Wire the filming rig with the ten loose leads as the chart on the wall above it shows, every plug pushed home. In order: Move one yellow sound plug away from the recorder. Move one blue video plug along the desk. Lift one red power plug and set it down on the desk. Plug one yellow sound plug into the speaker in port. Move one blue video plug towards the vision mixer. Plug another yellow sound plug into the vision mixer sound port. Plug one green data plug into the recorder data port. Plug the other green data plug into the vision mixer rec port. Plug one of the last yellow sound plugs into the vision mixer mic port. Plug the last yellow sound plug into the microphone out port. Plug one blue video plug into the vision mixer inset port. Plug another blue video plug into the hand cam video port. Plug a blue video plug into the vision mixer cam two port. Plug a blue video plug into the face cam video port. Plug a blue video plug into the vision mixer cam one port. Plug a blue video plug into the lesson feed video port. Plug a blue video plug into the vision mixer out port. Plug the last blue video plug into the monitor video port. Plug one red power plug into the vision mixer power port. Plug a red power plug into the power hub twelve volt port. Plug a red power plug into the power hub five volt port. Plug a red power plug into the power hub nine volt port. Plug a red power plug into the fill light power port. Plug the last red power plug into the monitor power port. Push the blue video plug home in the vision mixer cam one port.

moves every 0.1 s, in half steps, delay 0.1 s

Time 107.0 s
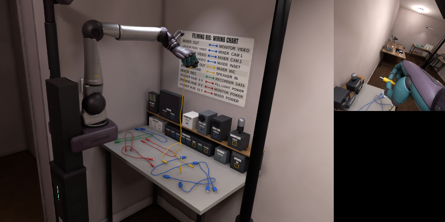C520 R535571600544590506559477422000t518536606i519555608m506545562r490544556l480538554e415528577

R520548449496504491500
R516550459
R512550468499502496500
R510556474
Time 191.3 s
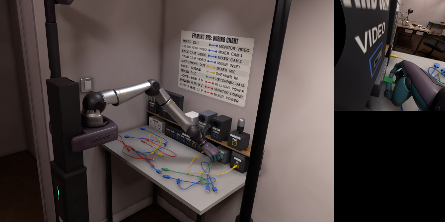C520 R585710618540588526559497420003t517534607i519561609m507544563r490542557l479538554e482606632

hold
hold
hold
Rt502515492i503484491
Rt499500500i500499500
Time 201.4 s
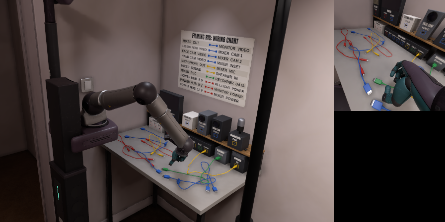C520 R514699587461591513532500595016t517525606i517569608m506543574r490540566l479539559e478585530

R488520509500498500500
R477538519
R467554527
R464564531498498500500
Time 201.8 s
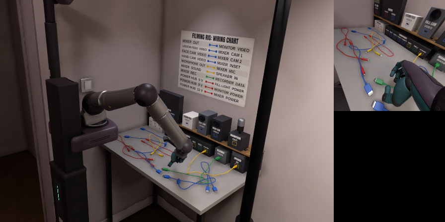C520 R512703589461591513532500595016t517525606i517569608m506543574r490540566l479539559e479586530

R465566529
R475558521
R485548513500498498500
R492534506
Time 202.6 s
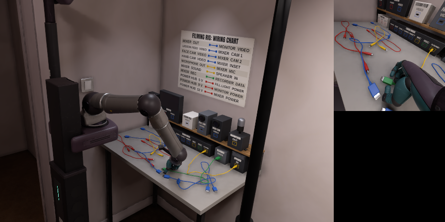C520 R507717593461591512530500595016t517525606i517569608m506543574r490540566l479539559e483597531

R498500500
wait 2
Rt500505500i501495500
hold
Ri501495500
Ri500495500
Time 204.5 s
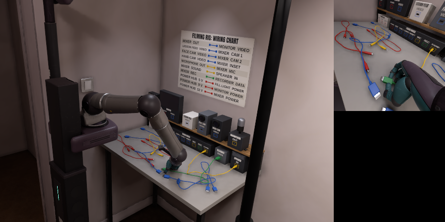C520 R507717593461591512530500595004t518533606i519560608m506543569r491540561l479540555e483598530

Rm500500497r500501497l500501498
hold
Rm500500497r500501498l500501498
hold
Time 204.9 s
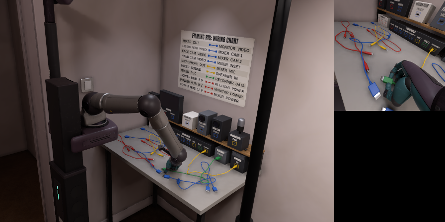C520 R507717593461591512530500595004t518533607i518560608m506543565r490541558l479541552e483598530

hold
Rm500501499r500501499l502497503
hold
hold
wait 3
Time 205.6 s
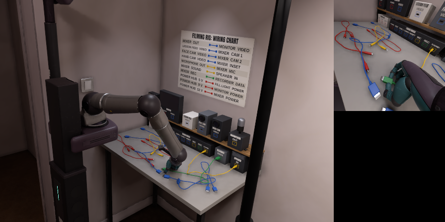C520 R507717593461591512530500595004t518533607i518560608m506544563r490542557l480538554e483598530

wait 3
R498494501
R500482502500504500500
R504452501500512500500
R510418500500526500500
R520380501500550500500
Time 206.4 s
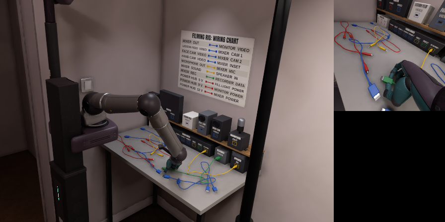C520 R507715593462591513532500595004t518533607i518560609m506544563r490542557l480538554e482596530

R531354501500572500500
R539340507500592500500
R543342516500604500500
R549364536500612500500
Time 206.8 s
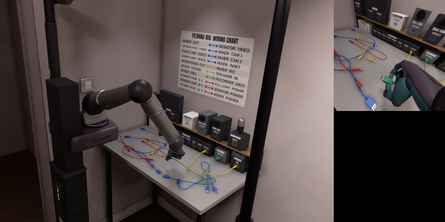C520 R512695594468592524560500580004t518533607i518560609m506544563r490542557l480538554e472579526

R553396554500614500500
R557434573500616500500
R560470586500614500500
R562510597500610500500
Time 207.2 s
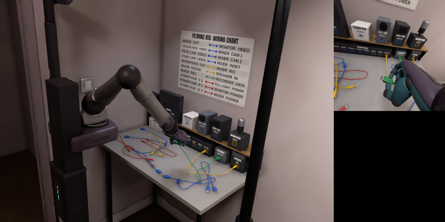C520 R522676602487592538595500531004t519533607i518560609m506544563r490542557l480538554e462567526

R565548601500604500500
R566588604500596500500e654656606
R568618606498590500500e650668640
R565636608498582500500e630670666
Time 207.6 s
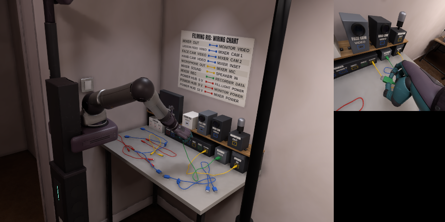C520 R533681616509591539597501475004t519533607i518560609m506544563r490542557l480538554e479583532

R564642605496576499500e602666678
R558628596496564499500
R551608582496550499500
R538576558498534500500
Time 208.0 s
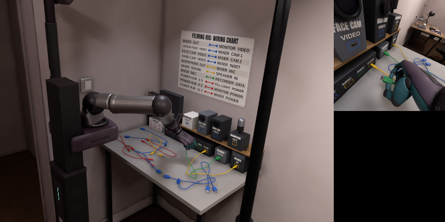C520 R545701632524592532578501438004t519533607i518560609m506544563r490542557l480538554e497608557

R526548539
R514524520
hold
hold
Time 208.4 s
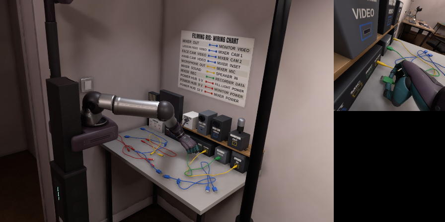C520 R550710639528592527568501427004t519533607i518560609m506544563r490542557l480538554e499618570

R500500502
hold
hold
hold
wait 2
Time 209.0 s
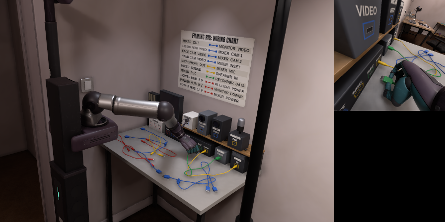C520 R550711640528592527568501427004t519533607i518560609m506544563r490542557l480538554e499619571

R500498498
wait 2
R505498505499500498500
R511496513499498498500
R523496526497498495500
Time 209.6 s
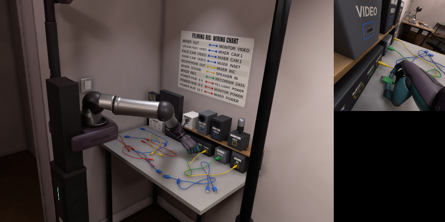C520 R551711640528592527568500427004t519533607i518560609m506544563r490542557l480538554e499618571

R530494532497496495500
R530494532497498493500
R523496524
R515496516501502494500e500514516
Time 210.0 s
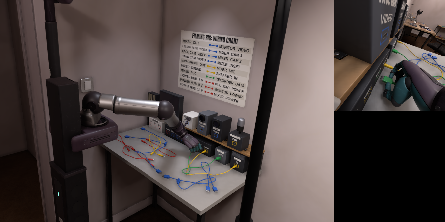C520 R556710645530592526570497428004t519533607i518560609m506544563r490542557l480538554e500619576

R510498511
R505498505503502497500
hold
hold
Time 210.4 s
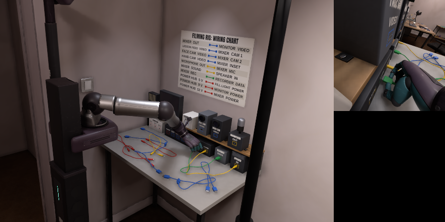C520 R557710646532591526569497427004t519533607i518560609m506544563r490542557l480538554e500621578

hold
R503496505505506497500
R504496507508512494500
R507494512508516492500
R511494515508518492500
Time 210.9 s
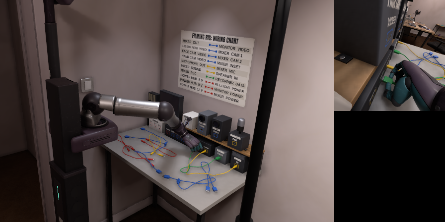C520 R557710646534590527567497426004t518533607i518560609m506544563r490542557l480538554e500621578

R510494517505514495500
R510492517505510497500
R510492517
R509492514
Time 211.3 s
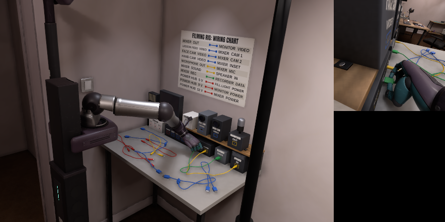C520 R558710647539588527560498420003t514535606i518562609m506544563r490542557l480538554e499623581

hold
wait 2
R501496502
R499498498500500500500
R497500495
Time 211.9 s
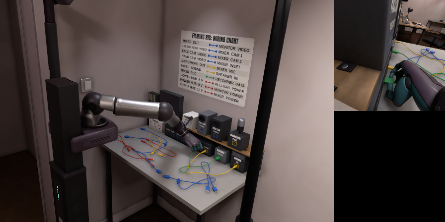C520 R559710648539588527559498420003t514535606i518562609m506544563r490542557l480538554e499623582

R496502493
hold
hold
R497500495
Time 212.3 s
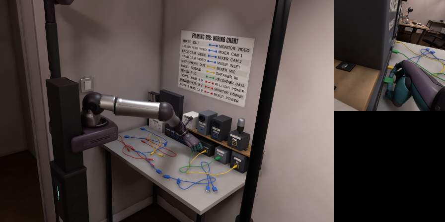C520 R559710648539588527560498420003t515534606i518561609m506544563r490542557l480538554e500623581

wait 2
Rt503514492i503483490l500500501
Rt499500500i500499500l500500501
Rt500498500i500502500l501500500
Rt500496501i500505500l501500500
Rt500496501
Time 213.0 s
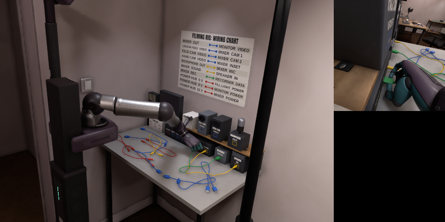C520 R559710648539588527559498420006t515532606i518562609m506544563r490542556l479538554e500623581

Rt500498500
Rt500499499
Rt501500499i500500499m500499503r500499502l500500501
Ri500499499m500500506r500499504l500500502
Rt502500500m500499507l500501504
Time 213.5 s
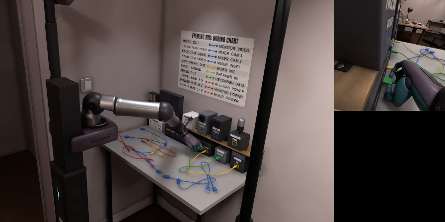C520 R559710647539588527559498420010t515529606i518566609m506544564r490542557l479538554e499623581

Rm500500506r500499506
Rm500500505l500501503
Rr500499504
Rm500500502
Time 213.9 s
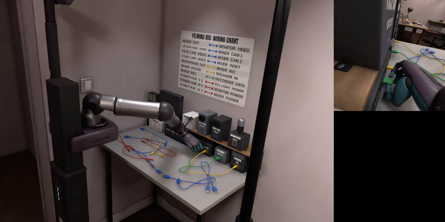C520 R559710647539588527559498420010t517529606i518565608m506543572r491540563l479539558e499623581

Rm500500501r499500502
R497496497m500500501
R495492497
R488484491
R478472480
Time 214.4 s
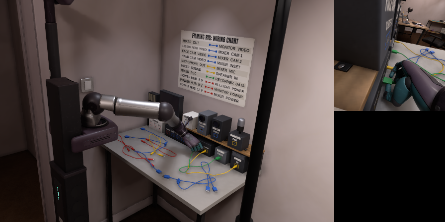C520 R558710647539588527559498420010t517530606i518565608m506543574r490540566l479539559e500623581

R460464468500492500500
R439458453500480500500e498454421
R422462447500458500500
R408472446498434501500
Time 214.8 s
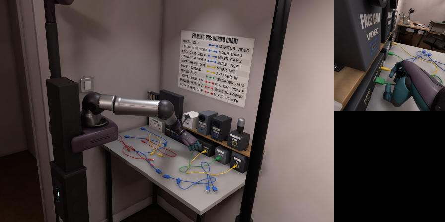C520 R552705643538588529564498423010t517530606i518565608m506543574r490540566l479539559e500618574

R406482455498412501500e471434370
R411492469497398503500e463436376
R419496485497388503500e459440388
R431500498497384503500
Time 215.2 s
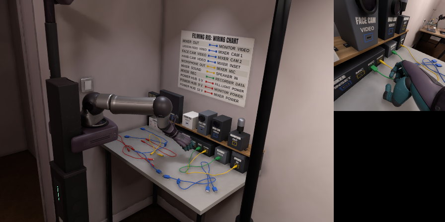C520 R538702637521589541591498458010t517530606i518565608m506543574r490540566l479539559e496608556

R439498506498382501500
R444498511498380501500
R446498512498380501500
R447498514498380501500
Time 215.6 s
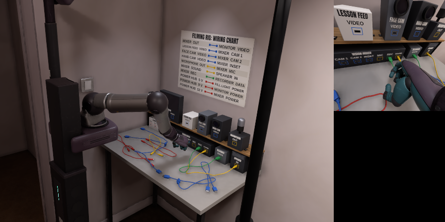C520 R528702638493589544598498520010t517530606i518565608m506543574r490540566l479539559e491599544

R447498514498382500500
R447498514498382500500
R447498516498382500500
R446498518498380500500e529518562
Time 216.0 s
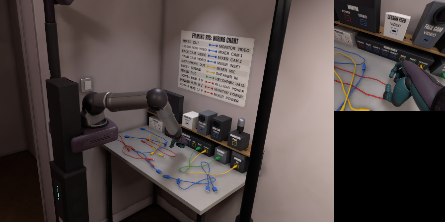C520 R519702640469590530568499574010t517530606i518565608m506543574r490540566l479539559e490595545

R446498520498380500500e533522580
R444498520499382498500
R442498521499382498500
R442498521500382498500
